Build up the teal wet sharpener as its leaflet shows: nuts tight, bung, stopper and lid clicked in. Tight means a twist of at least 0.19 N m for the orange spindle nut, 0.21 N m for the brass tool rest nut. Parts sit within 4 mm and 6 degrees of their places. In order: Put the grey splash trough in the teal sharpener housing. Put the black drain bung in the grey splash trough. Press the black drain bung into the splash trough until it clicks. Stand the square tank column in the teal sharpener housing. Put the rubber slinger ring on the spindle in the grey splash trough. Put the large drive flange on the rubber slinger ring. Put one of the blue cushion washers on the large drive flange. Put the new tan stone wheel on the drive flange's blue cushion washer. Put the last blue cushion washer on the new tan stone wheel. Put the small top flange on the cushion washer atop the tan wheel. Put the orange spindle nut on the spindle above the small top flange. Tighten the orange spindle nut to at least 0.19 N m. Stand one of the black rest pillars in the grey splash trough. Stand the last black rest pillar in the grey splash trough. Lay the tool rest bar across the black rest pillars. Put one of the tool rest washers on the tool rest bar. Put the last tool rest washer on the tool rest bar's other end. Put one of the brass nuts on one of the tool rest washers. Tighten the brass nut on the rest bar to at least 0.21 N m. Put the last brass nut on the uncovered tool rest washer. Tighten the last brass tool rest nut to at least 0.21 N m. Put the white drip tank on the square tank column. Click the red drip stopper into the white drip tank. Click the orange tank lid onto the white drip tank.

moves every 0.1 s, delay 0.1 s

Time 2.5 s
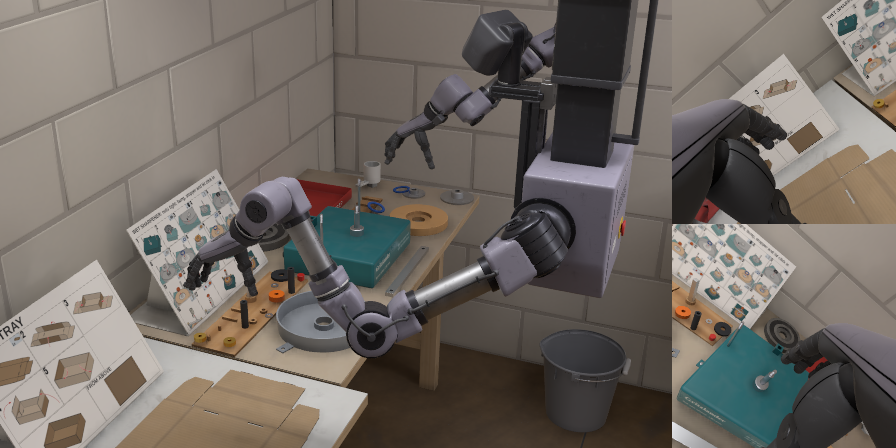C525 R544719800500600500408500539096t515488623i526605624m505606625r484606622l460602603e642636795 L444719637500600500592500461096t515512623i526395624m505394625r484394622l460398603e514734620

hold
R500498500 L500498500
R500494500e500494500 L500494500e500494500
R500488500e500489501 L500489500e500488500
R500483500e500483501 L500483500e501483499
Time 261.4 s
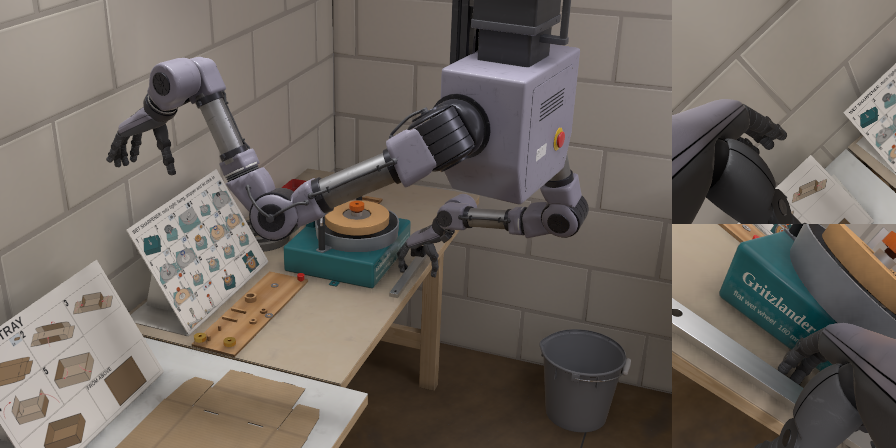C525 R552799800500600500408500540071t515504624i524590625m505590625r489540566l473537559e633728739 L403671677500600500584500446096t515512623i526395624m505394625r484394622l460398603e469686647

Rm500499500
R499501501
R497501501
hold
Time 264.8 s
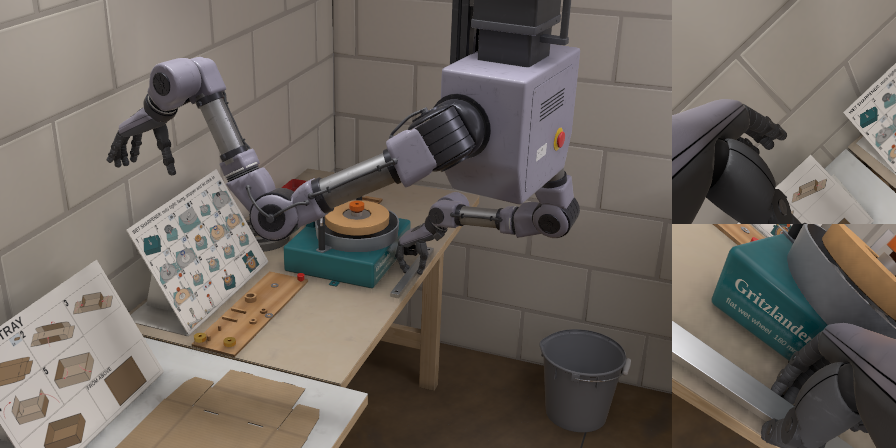C525 R547799802500600500408500538023t514523626i522561626m505561626r489540566l473537559e627730741 L403671677500600500584500446096t515512623i526395624m505394625r484394622l460398603e469686647

Rm500499499
Rt501513497i499493499m500496498
Rt502524493i499488497m500491496r500500497l500500498
Rt503533487i499484494m500486493
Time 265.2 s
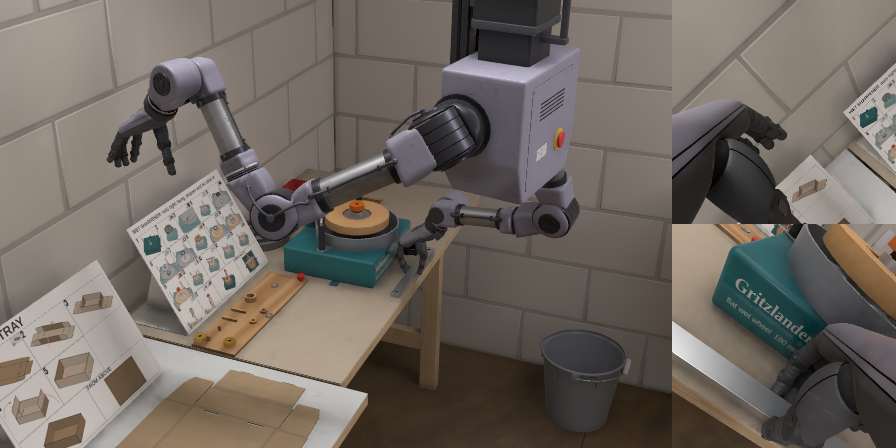C525 R547799802501600500408501538020t514525626i522560626m505560626r489540566l473537559e627730741 L403671677500600500584500446096t515512623i526395624m505394625r484394622l460398603e469686647

R498499501t504536486i499485494m500486493r500500497l500500497
R498493501i499485494m500486493r500500497
R498488501r500500497l500500498
R500486501i499483494l500500498
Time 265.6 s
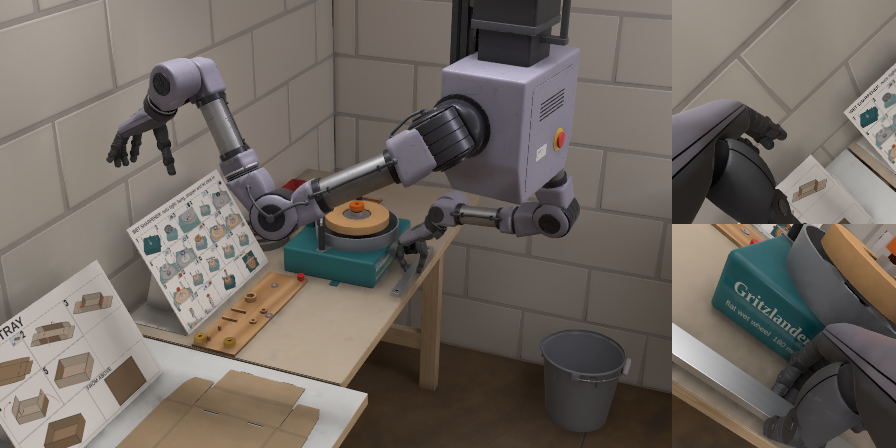C525 R547796802500600500408500538018t514527625i522560626m505560625r489540561l473537556e628730741 L403671677500600500584500446096t515512623i526395624m505394625r484394622l460398603e469686647

R500489501r500500497l500500498
hold
R499498500r500501497l500501498
hold
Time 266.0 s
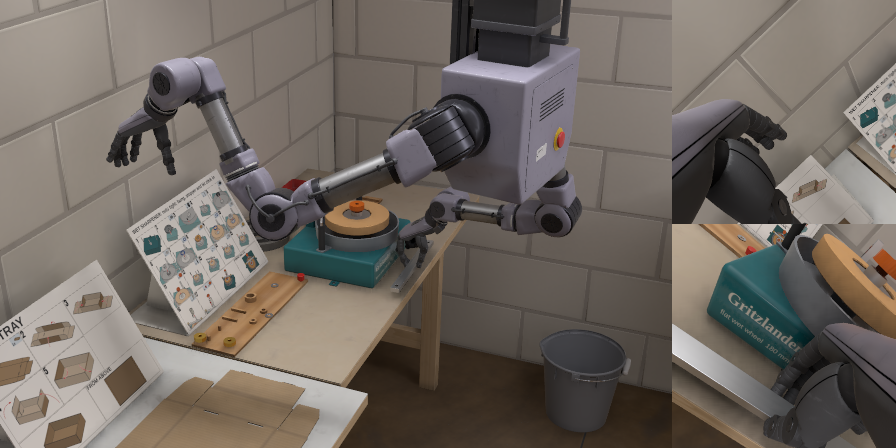C525 R547794802500600500408500538018t514527625i522560626m505560626r489540558l473538554e629730742 L403671677500600500584500446096t515512623i526395624m505394625r484394622l460398603e469685647

hold
R502495498t504534488r500501499l500501498
R505489497
R507482495
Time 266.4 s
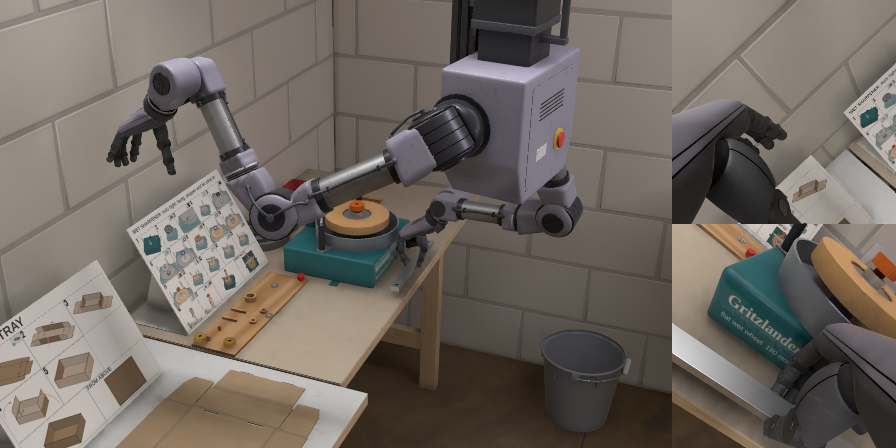C525 R548792801500600500408500538018t514527625i522560626m505560626r488542557l473539551e631729741 L403671677500600500584500446096t515512623i526395624m505394625r484394622l460398603e469685647

R507477495500500501500r500501499l500501499
R504471496
R500465499
R494464502
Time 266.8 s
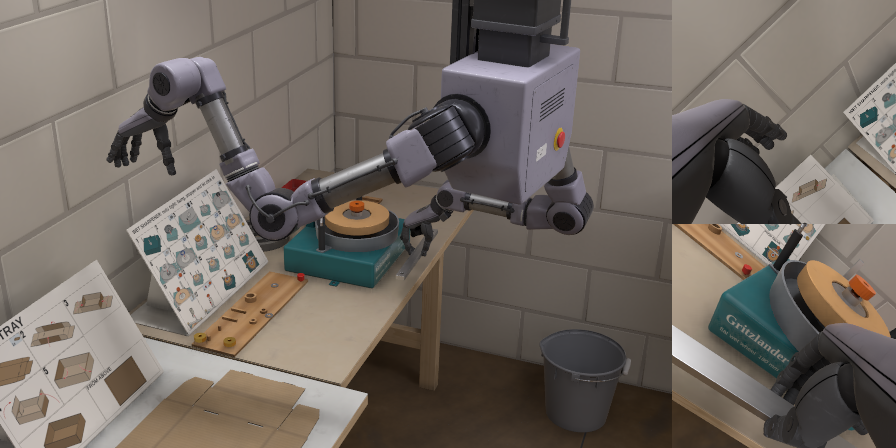C525 R550780800499600500408499538018t514527625i522559626m505560626r488543556l472540551e636727742 L403671677500600500584500446096t515512623i526395624m505394625r484394622l460398603e469685647

R489465505
R484467509
R480470511
R477473513
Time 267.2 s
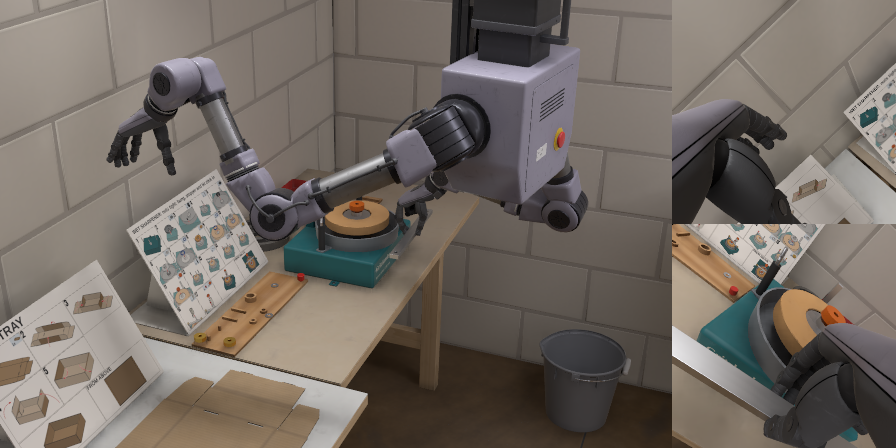C525 R542764803499600500408499538018t514527625i522559626m505560626r488543556l472540550e631729747 L403671677500600500584500446096t515512623i526395624m505394625r484394622l460398603e469686647

R475475514
R473477515
R473478516
R472480516
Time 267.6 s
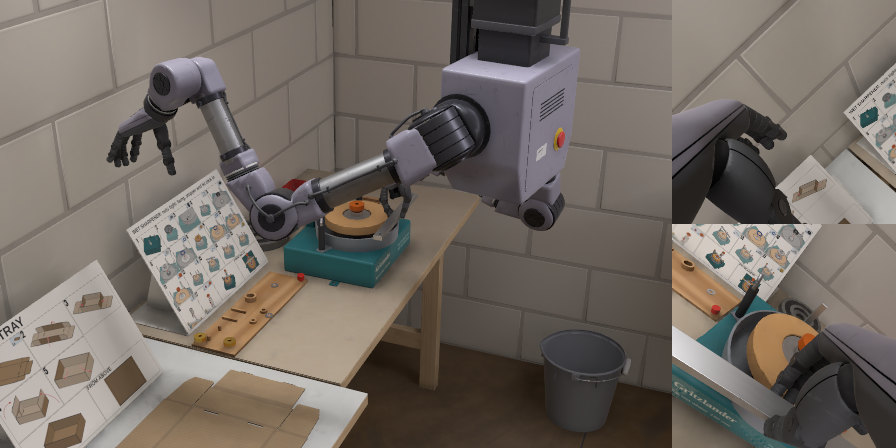C525 R532756809499600500408499538018t514527625i522559626m505560626r488543556l472540550e617730754 L403671677500600500584500446096t515512623i526395624m505394625r484394622l460398603e469686647

R472481516
R471481516t506534487i499482493
R471481518
R471483518
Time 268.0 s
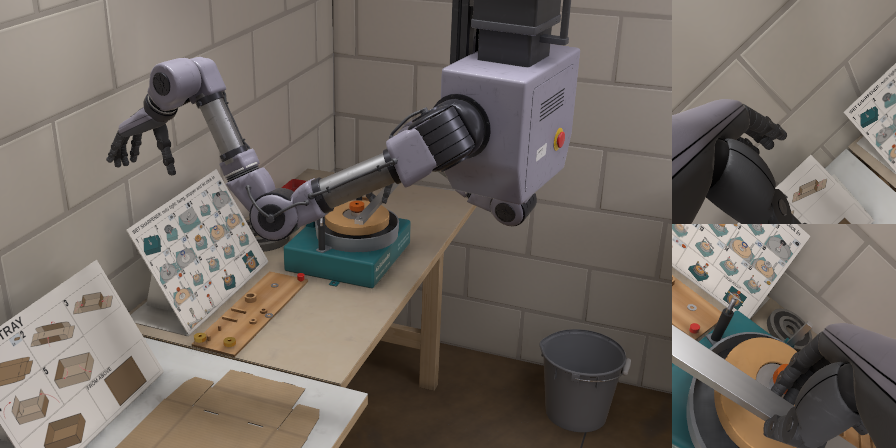C525 R520748816499600500408499538018t514527625i522560626m505560626r488543556l472540550e601729760 L403671677500600500584500446096t515512623i526395624m505394625r484394622l460398603e469686647

R470484517500501501500
R470485517
R470487517
R470491518
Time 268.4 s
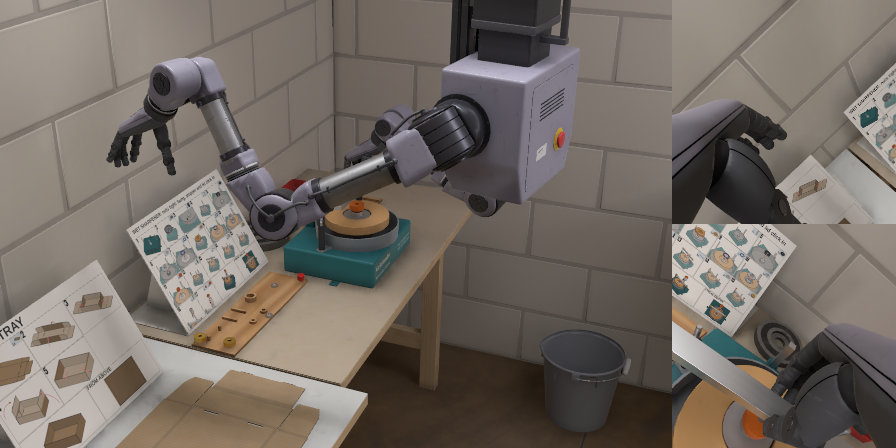C525 R507742823498600499408499539018t515527625i522560626m505560626r488543556l472540550e586725765 L403671677500600500584500446096t515512623i526395624m505394625r484394622l460398603e469686647

R471496517
R478506513
R488514507
R496516502
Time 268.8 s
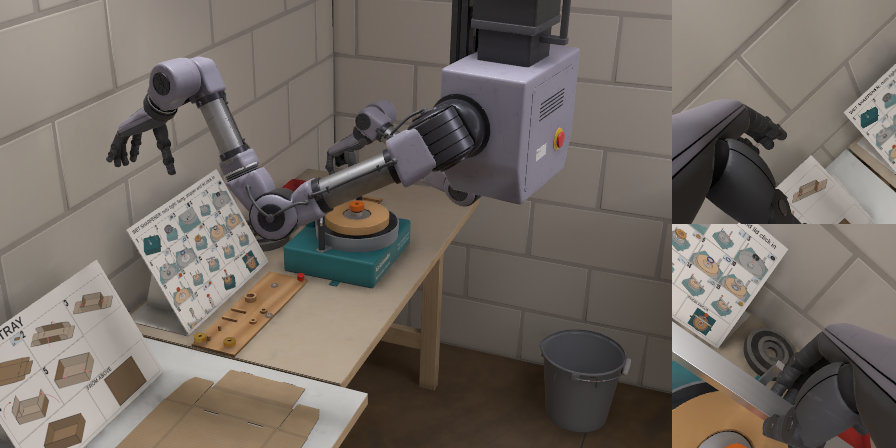C525 R498744828498600499408499539018t515527625i522560626m505560626r488543556l472540550e577721768 L403671677500600500584500446096t515512623i526395624m505394625r484394622l460398603e469686647

R499512501
R500506500
hold
R500500500
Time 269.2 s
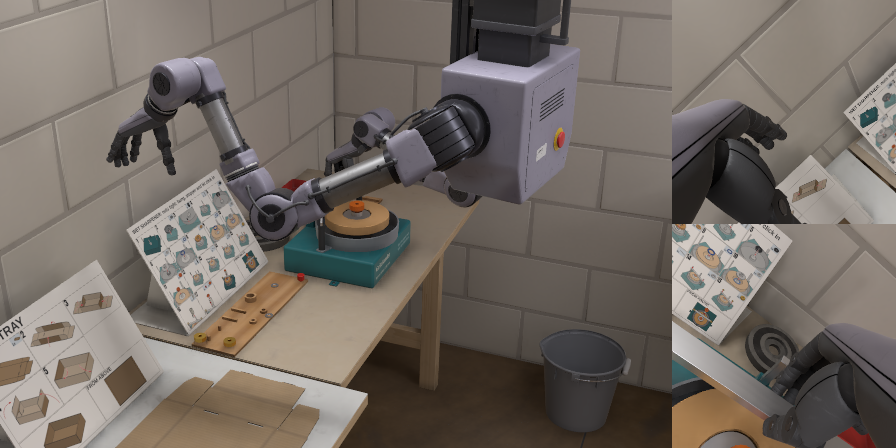C525 R498748828498600500408498539018t515527625i522560626m505560626r488543556l472540550e577721767 L403671677500600500584500446096t515512623i526395624m505394625r484394622l460398603e469686647

hold
hold
R500500501499498500500
R500502501498498500500
R500504501t504534487
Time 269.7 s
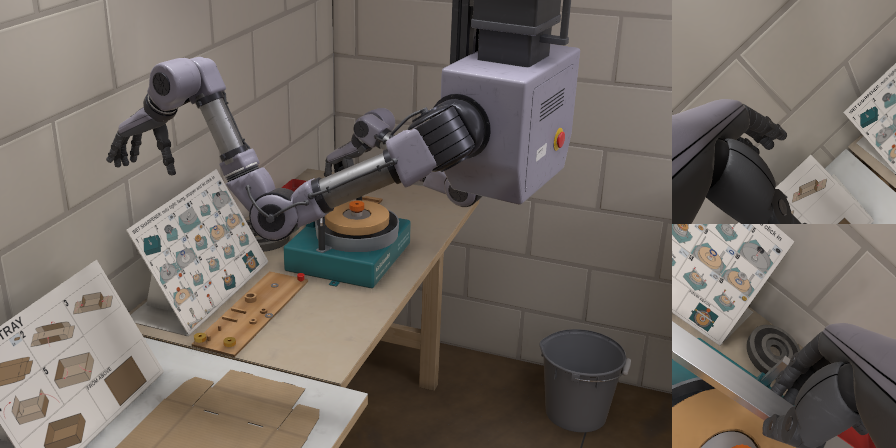C525 R497749828498600498407499538018t515527625i522560626m505560626r488543556l472540550e578721768 L403671677500600500584500446096t515512623i526395624m505394625r484394622l460398603e469686647

R500506500499499500500
R500507500
R500507501
R500506500
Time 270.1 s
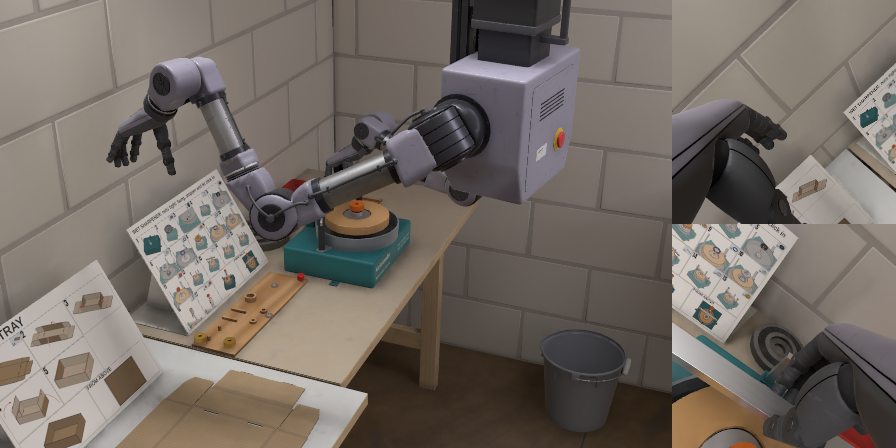C525 R497751829498600498407499537018t514527625i522559626m505559626r488543556l472540550e578721768 L403671677500600500584500446096t515512623i526395624m505394625r484394622l460398603e469686647

R500505500
R500506499
hold
hold
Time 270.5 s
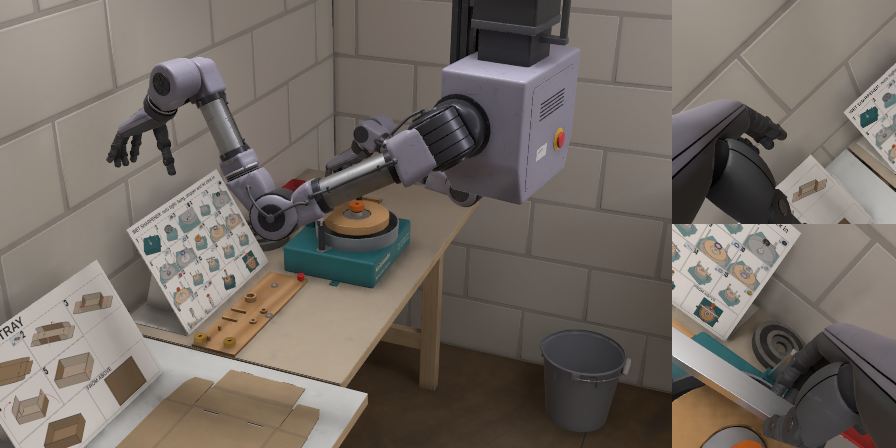C525 R497753828498600497407499537018t514527625i522560626m505560626r488543556l472540550e578722768 L403671677500600500584500446096t515512623i526395624m505394625r484394622l460398603e469686647

hold
hold
R500505501
R500511501
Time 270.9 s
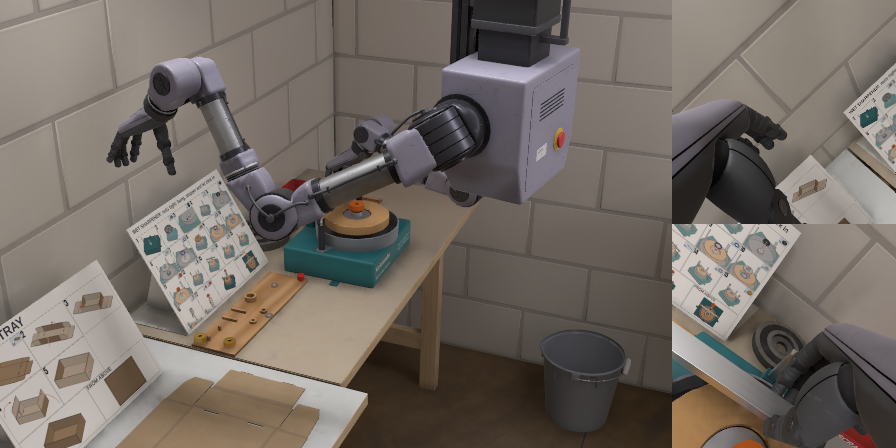C525 R497754828498600497407499537018t514527625i522560626m505560626r488543556l472540550e578722768 L403671677500600500584500446096t515512623i526395624m505394625r484394622l460398603e469685647

R500512500
R500509500
R500506500
R500505500
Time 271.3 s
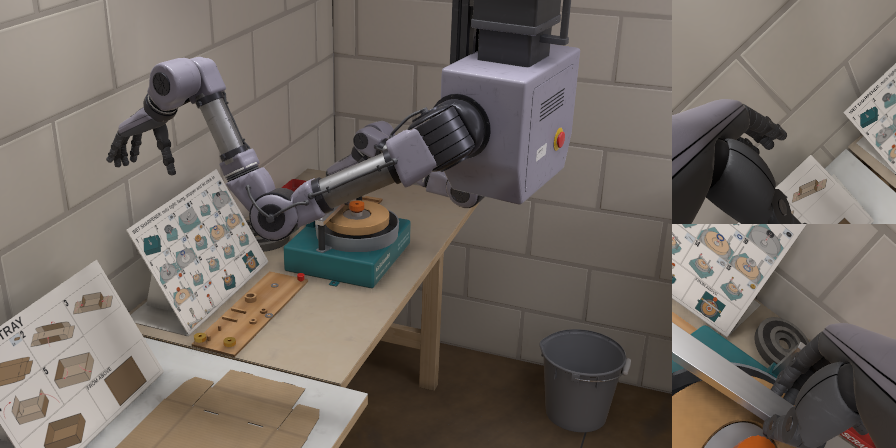C525 R497759828498600497407499537018t514527625i522560626m505560626r488543556l472540550e579722767 L403671677500600500584500446096t515512623i526395624m505394625r484394622l460398603e469686647

hold
Rt504533488i498481492
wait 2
R500500500t502518496i499490497m500492497
R501500500t500501500i500500501m500499500
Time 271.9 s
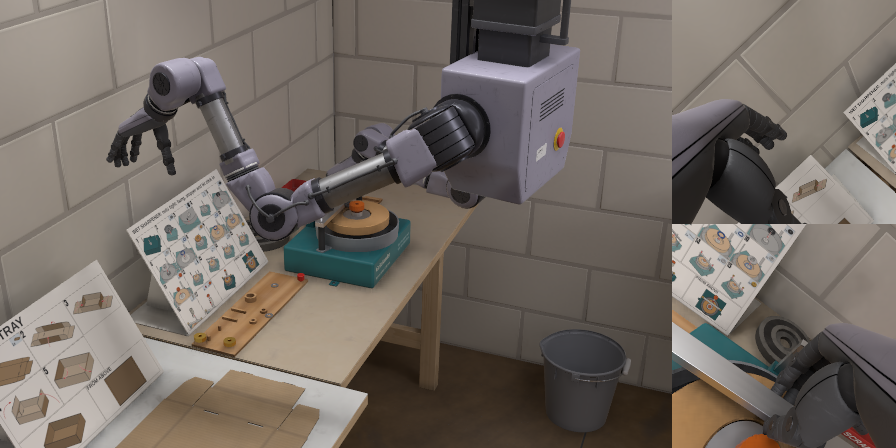C525 R497759828498600497407499537018t514526625i522560626m505560626r488543556l472540550e579722767 L403671677500600500584500446096t515512623i526395624m505394625r484394622l460398603e469686647

Rt500499500i500501500m500501500
R502500500
R503500499t500499500i500500499m500500499
Rt500498499i500500499m500500499
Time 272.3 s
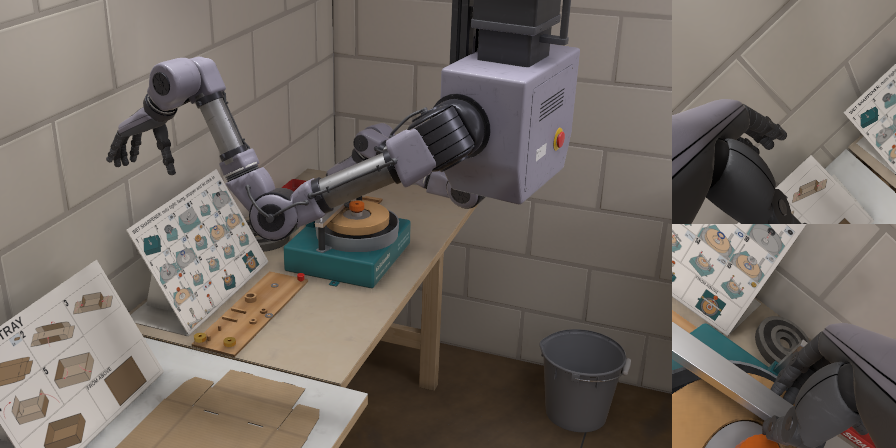C525 R498759828498600498407499537021t515527625i522563627m505562626r488543556l472540550e579722767 L403671677500600500584500446096t515512623i526395624m505394625r484394622l460398603e469686647

R503500499t500493499i500504499m500504499r500500501
R503499499t500491499i501509499m500508499r500498505l500499504
R503493499i501509499m500509499r500499505l500499505
R503488498500500499500t500491500i500504500m500504500r500499505l500499506
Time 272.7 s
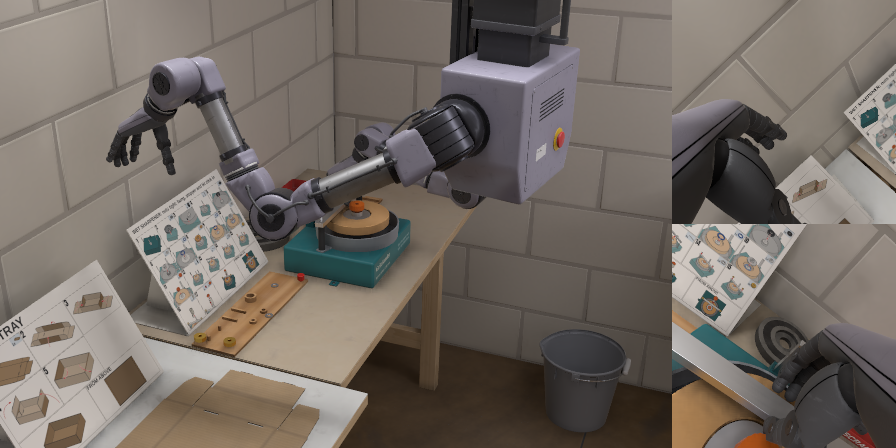C525 R498758828498600498407499537029t515526624i523570625m505569625r488541559l473539554e580722767 L403671677500600500584500446096t515512623i526395624m505394625r484394622l460398603e469685647

R504482495500498499500r500499505l500499505
R505478491501496499500t500494500i500498500r500499505
R506477485501496500500t500502501m500499500l500499502
R508479479500495500500t500505501r500500502l500499501
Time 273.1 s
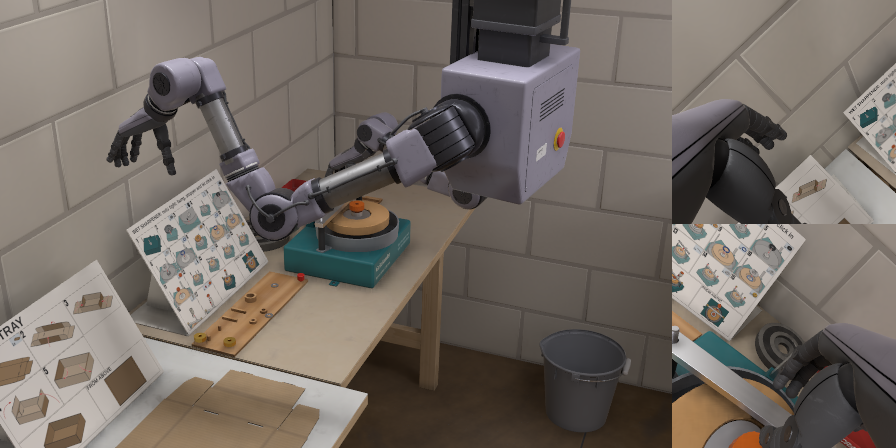C525 R500749825499600499406499533037t515518624i523570625m505570625r489540565l473538558e580723766 L403671677500600500584500446096t515512623i526395624m505394625r484394622l460398603e469686647

R508485481500496499500t500506500
R506490487500497499500t500504500l500500501
R503495492
hold
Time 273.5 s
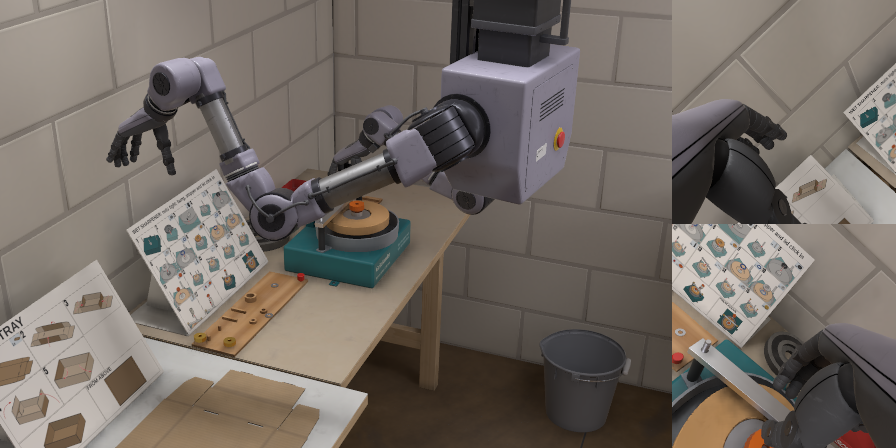C525 R503744818499600499404500529031t515524625i523570625m505570625r489540566l473538560e582725763 L403671677500600500584500446096t515512623i526395624m505394625r484394622l460398603e469686647

hold
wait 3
Rt500496500i501505501m500496498
Rt500485502i502516503m500483486
Rt500473501i502524502m500474467
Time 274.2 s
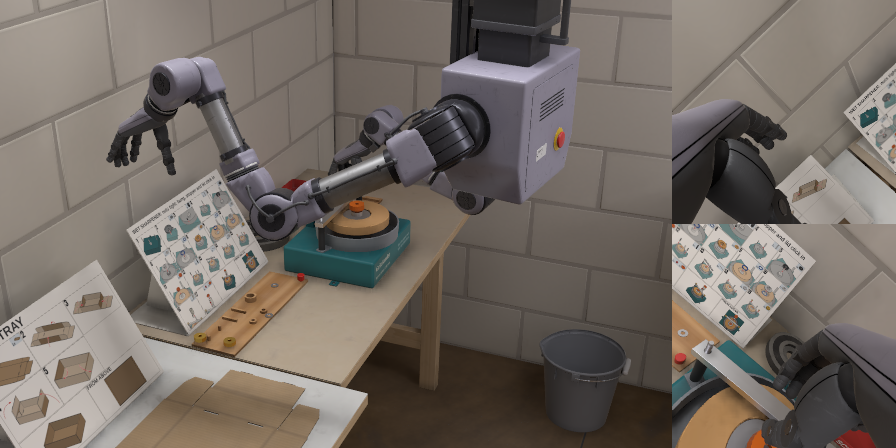C525 R503744818500600499404500529032t515522625i523572626m505567624r489540566l473538560e582725763 L403671677500600500584500446096t515512623i526395624m505394625r484394622l460398603e469686647

Rt500469498i503529498m500481461
Rt500477496m500492469
Rt500488497m500499481
hold
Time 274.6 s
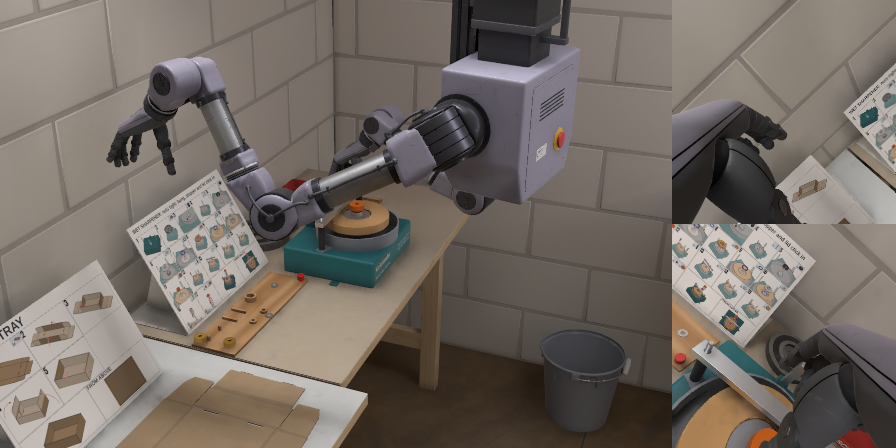C525 R503744818500600499404500529068t515490624i526603625m505544582r489540566l473538560e582725763 L403671677500600500584500446096t515512623i526395624m505394625r484394622l460398603e469686647

Rm500499495
hold
B500501502
B499509511
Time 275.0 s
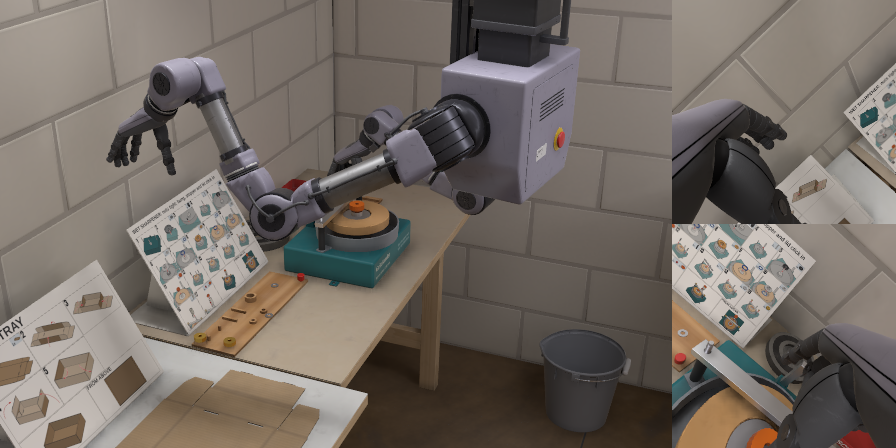C525 R503744818500600499404500529071t515488623i526604625m505543575r489540566l473538560e582725763 L403671677500600500584500446096t515512623i526395624m505394625r484394622l460398603e469686647

B497521528
B496533544
B495538552
B496535547
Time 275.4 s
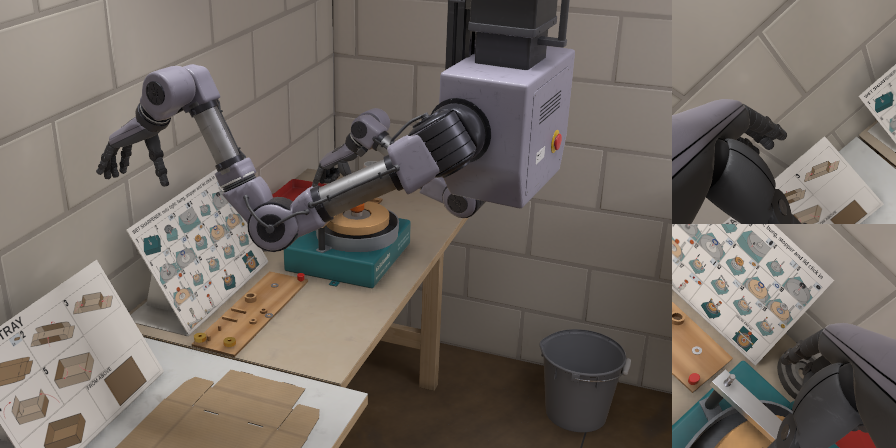C525 R486744801500600499402500520071t515488623i526604625m505543575r489540566l473538560e568725751 L400671651500600500589500454096t515512623i526395624m505394625r484394622l460398603e469686623

B497525534
B499512516
B500510515
R501499503 B501519528
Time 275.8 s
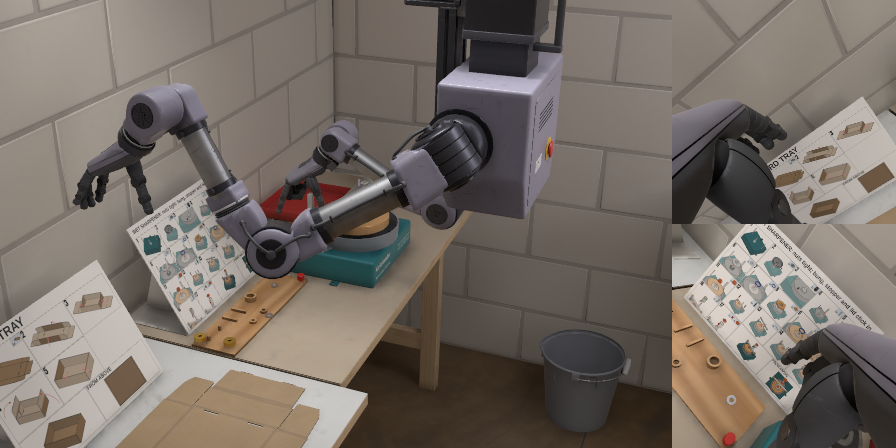C525 R473744783500600499401500511071t515488623i526604625m505543575r489540566l473538560e559725742 L400671626500600500592500461096t515512623i526395624m505394625r484394622l460398603e471686608

B502531545
B502537553
B502534548
B501524534
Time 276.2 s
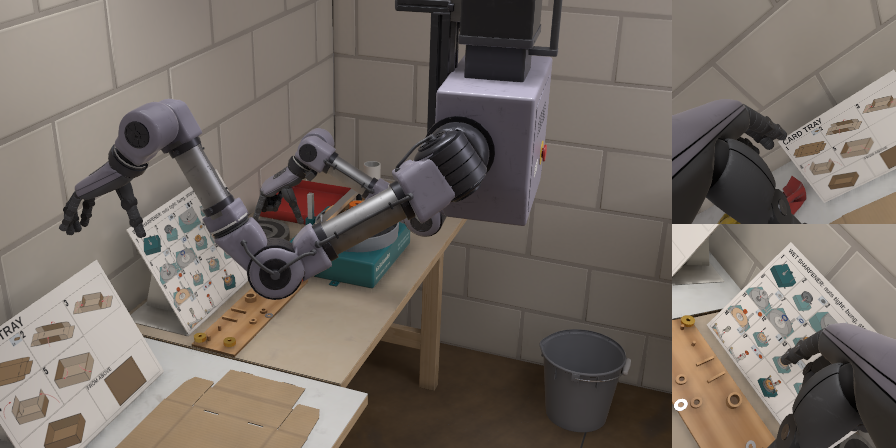C525 R453744757500600499400500498071t515488623i526604625m505543575r489540566l473538560e543725727 L401670592500600500597500474096t515512623i526395624m505394625r484394622l460398603e474686581

hold
hold
hold
hold
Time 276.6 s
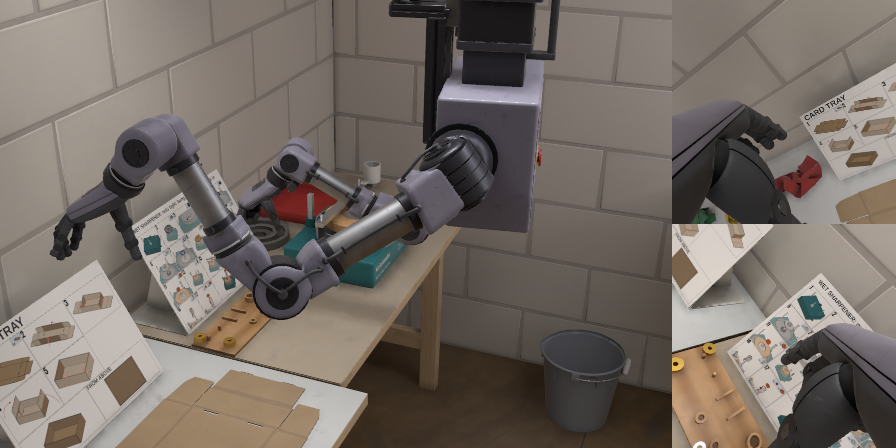C525 R448744749500600499400500494071t515488623i526604625m505543575r489540566l473538560e541725724 L403671581500600500597500478096t515512623i526395624m505394625r484394622l460398603e475686576

hold
hold
R500502500i500498501
R501510499t500503501i499494501
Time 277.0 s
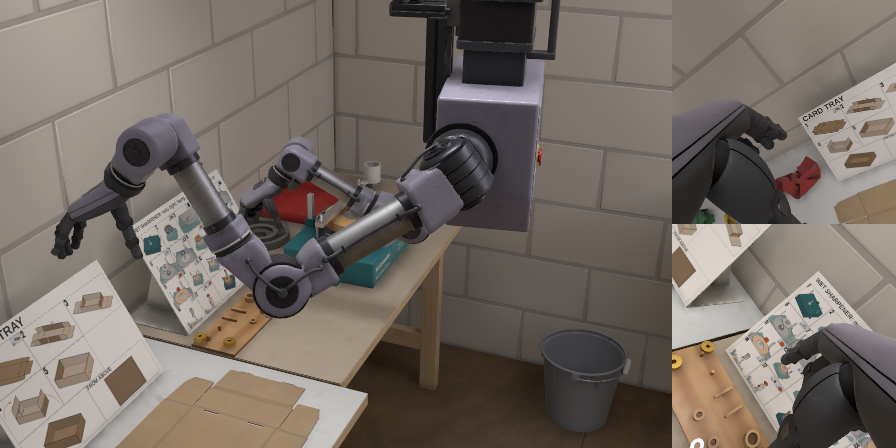C525 R448744749500600499400500494071t515488623i526604625m505543575r489540566l473538560e541725724 L403671581500600500597500478096t515512623i526395624m505394625r484394622l460398603e475686576

R502520498500499500500t500507502i499491501
R503531496t500510501i499490500
R504539495500498500500t500511501
R504545494500498500500t500511498i499494497
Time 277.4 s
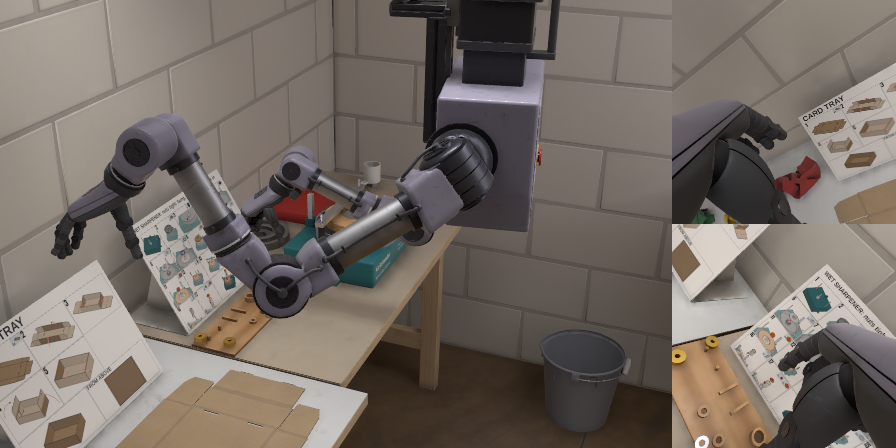C525 R449756747500600499400500492055t515498625i525592626m505543575r489540566l473538560e545726722 L403671581500600500597500478096t515512623i526395624m505394625r484394622l460398603e475686576

R505546495501498500500t500510494i499493493
R505547494501498501500t500510489i499490489
R505546494t500510486i499490486
R505540495500499500500t500510489i499491490
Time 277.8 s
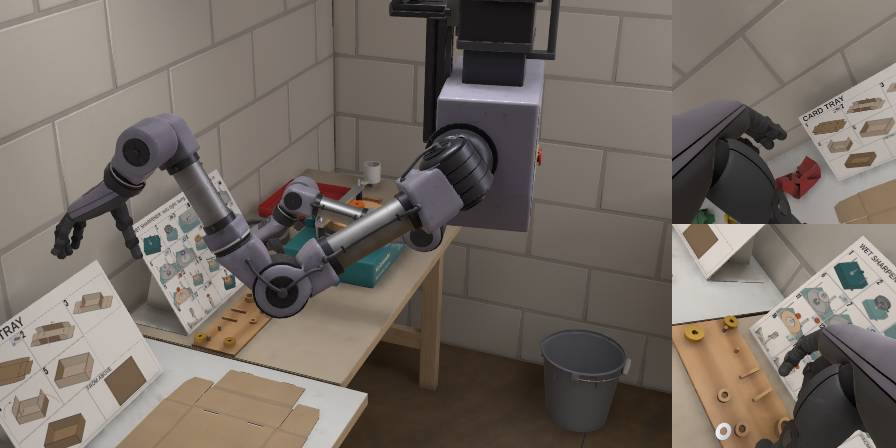C525 R451774745500600499401500489037t515510617i524582617m505543575r489540566l473538560e549728719 L403671581500600500597500478096t515512623i526395624m505394625r484394622l460398603e475686576

R504535495500498500500t500510494i499491495
R503526496t500505499i500501500
R503518498t501507498i500493498m500500498r500500499l500500499
R501509499t500501500i500498500m500500499r500500501l500500499
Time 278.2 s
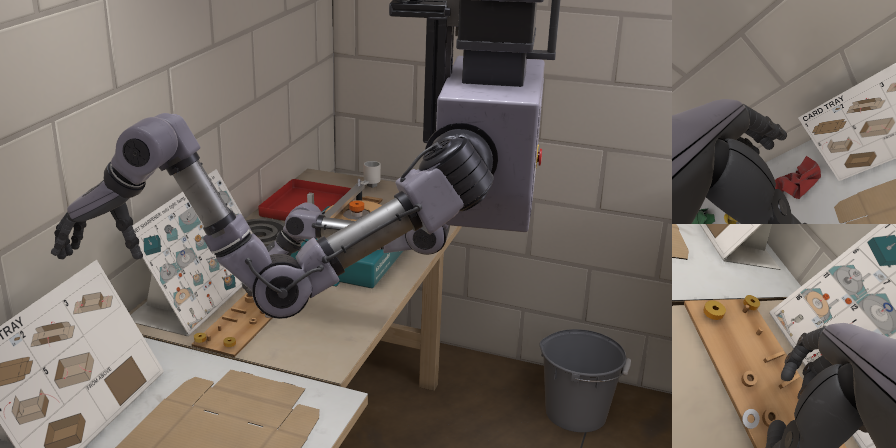C525 R452787743500600499401500488024t515520609i523575610m505543575r489540566l473538560e549728718 L403671581500600500597500478096t515512623i526395624m505394625r484394622l460398603e475686576

R500503500501500500500t500502499i500498499r500500501l500500499
Rt500508498i499493498m500500499r500500499l500500499
R500499500t500499500i500499500m500500501r500500499l500500501
Rt500500501l500500501
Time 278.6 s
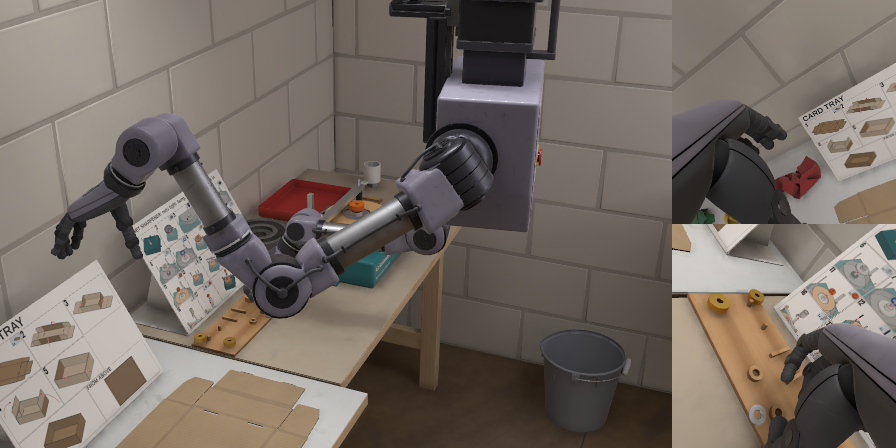C525 R452789743500600500401500488015t516526607i523568608m505543573r489540566l473538558e549729717 L403671581500600500597500478096t515512623i526395624m505394625r484394622l460398603e475686576

R500501500t501503499i500495499m500500499r500500499l500500499
R500508500t500500501i500500501m500501500r500500501l500500501
R500515500t500499500l500500501
R500520500m500500501l500500501
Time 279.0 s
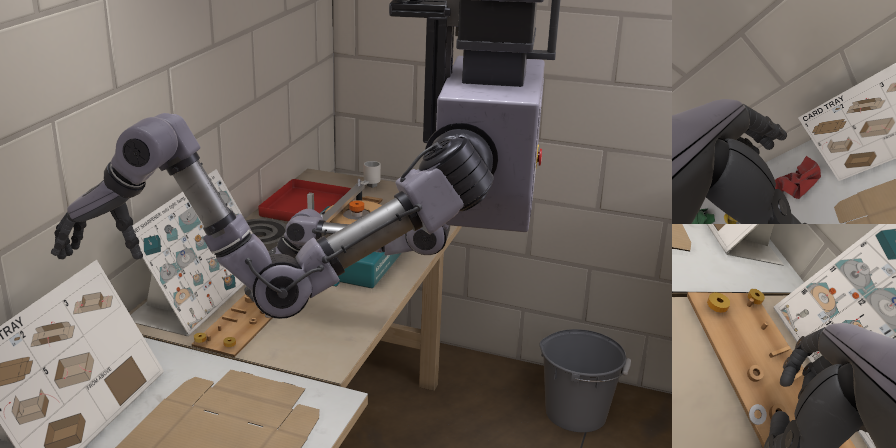C525 R453791743500600500401500488014t516526608i523566609m505544573r489540565l473538559e549728717 L403671581500600500597500478096t515512623i526395624m505394625r484394622l460398603e475686576

R500519500
R500517500
R500514500
R500510500
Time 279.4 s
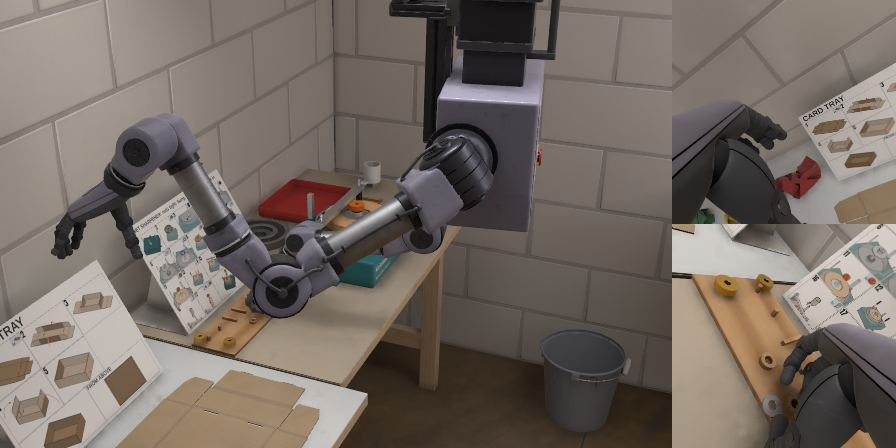C525 R452799743500600500401500488017t516524608i523569610m505544574r489540566l473538560e547728718 L403671581500600500597500478096t515512623i526395624m505394625r484394622l460398603e475686576

R500507500
R500504500
hold
hold
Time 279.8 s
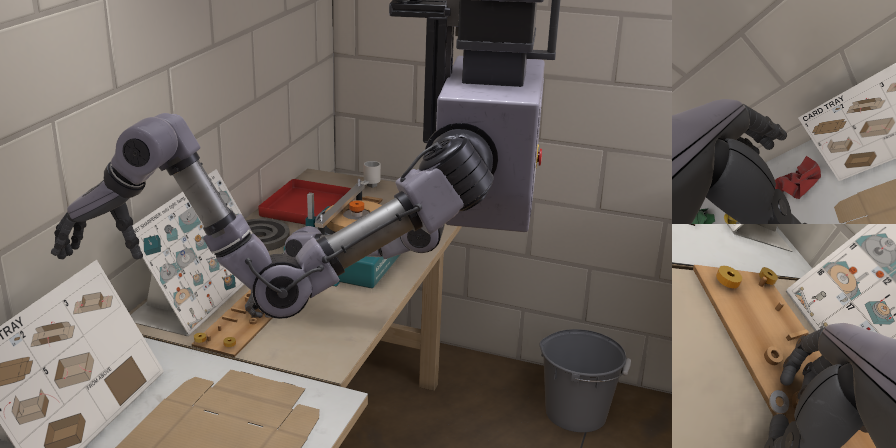C525 R452801743500600500401500488017t516524608i523568609m505544574r489540566l473538560e546727718 L403671581500600500597500478096t515512623i526395624m505394625r484394622l460398603e475685576

Rt500502500i500499501
Rt500505500i500496501
hold
Ri500495500
Rt500502500i500495500
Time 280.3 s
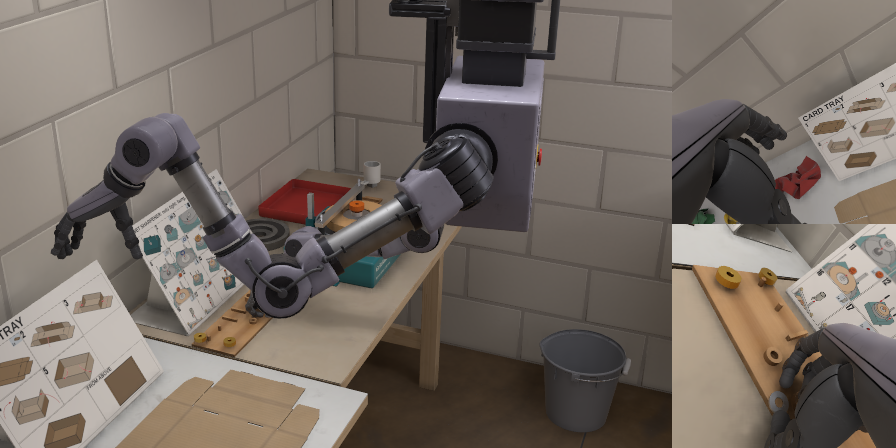C525 R452801743500600500401500488010t516528608i522564609m505544574r489540566l473538560e546727718 L403671581500600500597500478096t515512623i526395624m505394625r484394622l460398603e475686576

Ri500495500
Rt500502500i500496500
Rt500503500i500496500
Rt500499500i500499500
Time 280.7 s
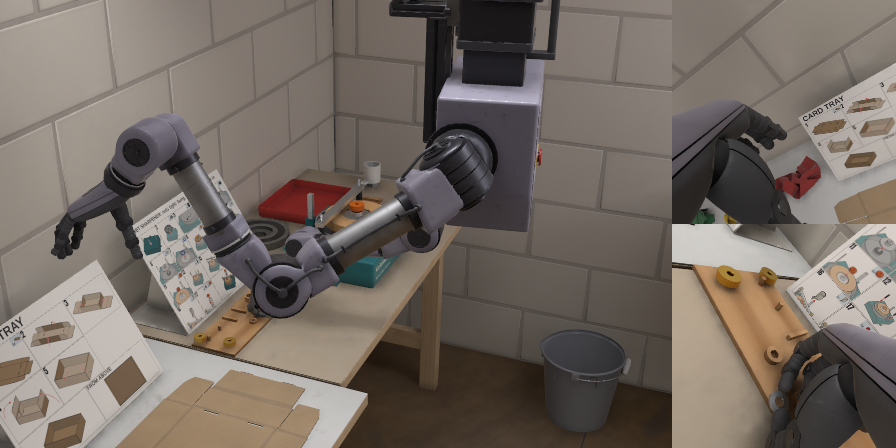C525 R452801743500600500401500488007t516529609i522559610m505544574r489540566l473538560e546727718 L403671581500600500597500478096t515512623i526395624m505394625r484394622l460398603e475686576

Rt500502499i500498499m500500499r500500499l500500499
Rt500503498i500497498m500500497r500500497l500500497
Rt500505498i499496498
Rm500500497r500500497
Rt501505499m500500497r500500497l500500498
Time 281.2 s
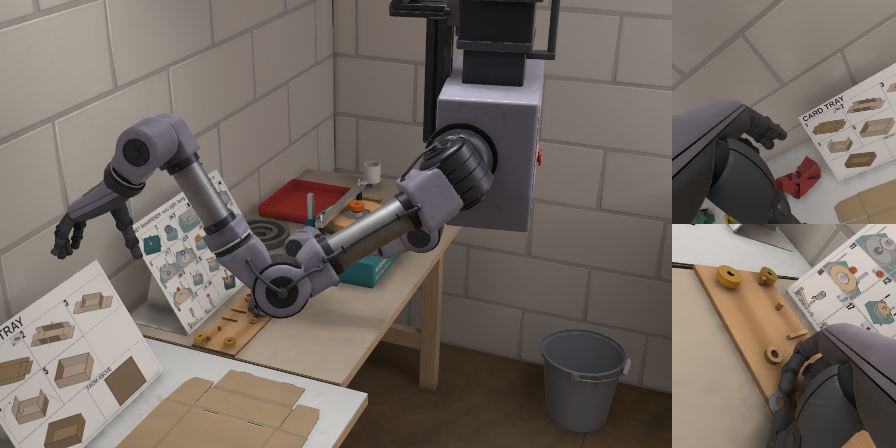C525 R452801743500600500401500488007t515529608i522559609m505544571r489540563l473538557e546727718 L403671581500600500597500478096t515512623i526395624m505394625r484394622l460398603e475686576

R501500500m500500497l500500498
R501497500m500500497r500500497l500500498
R501493500m500500497r500500497l500500498
R500489500
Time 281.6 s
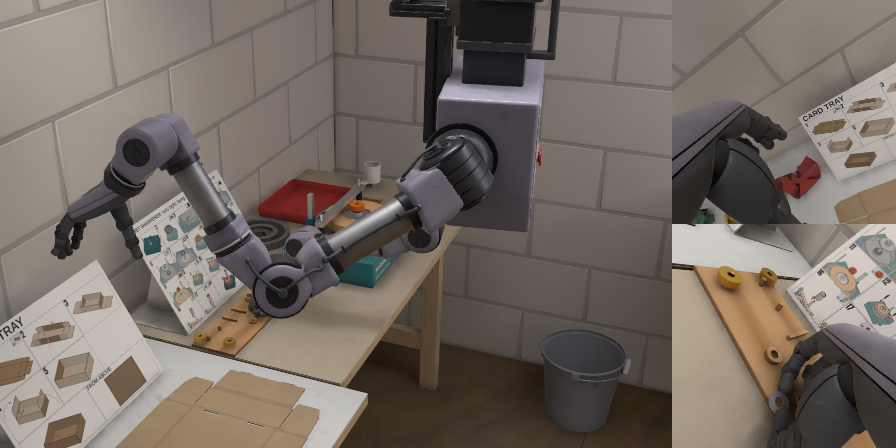C525 R453800743500600500401500488007t515530608i522559609m505544567r489540560l473538555e547728718 L403671581500600500597500478096t515512623i526395624m505394625r484394622l460398603e475686576

R500487501500501500500m500500497r500501498l500501498
R502481506499502500500
R504474512499504500500
R508469523499505500500
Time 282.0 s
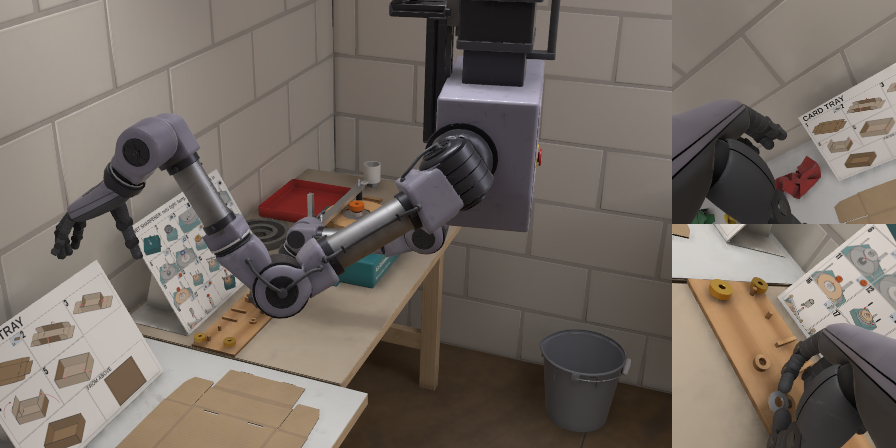C525 R453792746500600500400500491007t515530608i522559609m505544564r488541558l473539553e550728719 L403671581500600500597500478096t515512623i526395624m505394625r484394622l460398603e475685576

R511466531500506500500
R513465537500506500500
R514467539500506500500
R514469541500506500500
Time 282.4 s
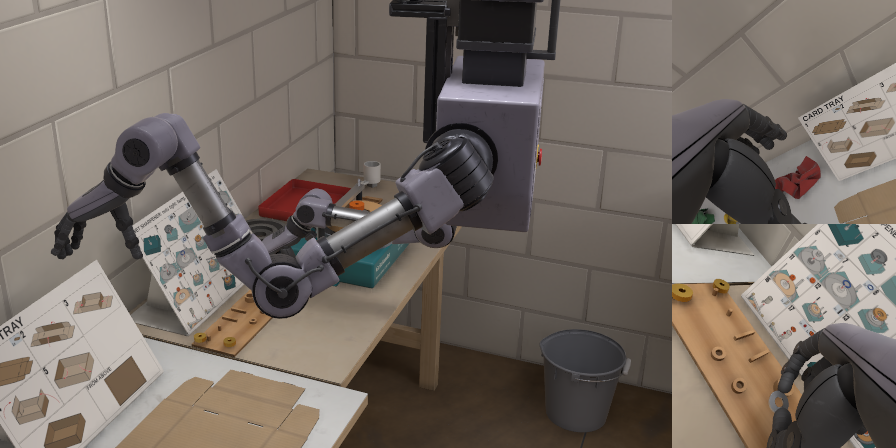C525 R459777761500600500400500500006t515530608i522559609m505544564r488541558l473539553e557728730 L403671581500600500597500478096t515512623i526395624m505394625r484394622l460398603e475685576

R514470541500506500500
R515470541500505499500
R516471541500505499500
R517471543500506500500
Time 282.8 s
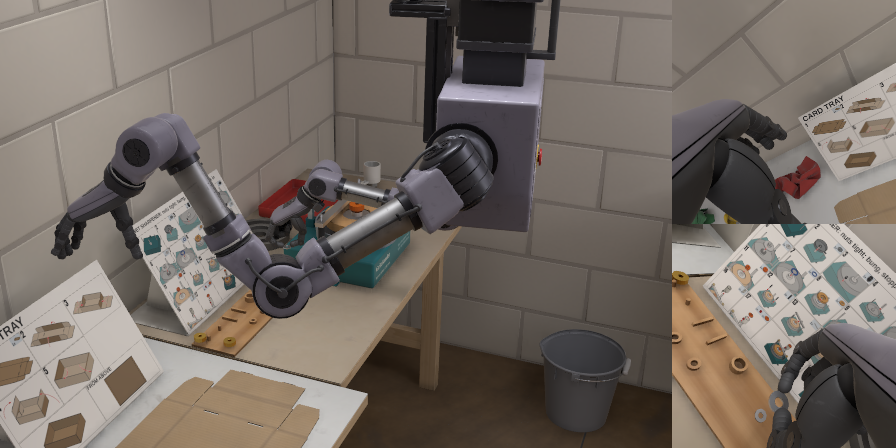C525 R465764778500600500400500508006t515530608i522559609m505544564r488541558l473539553e563723746 L403671581500600500597500478096t515512623i526395624m505394625r484394622l460398603e475685576

R517473543500506500500
R518476543500506499500
R519477545500507499500
R521480545500507499500
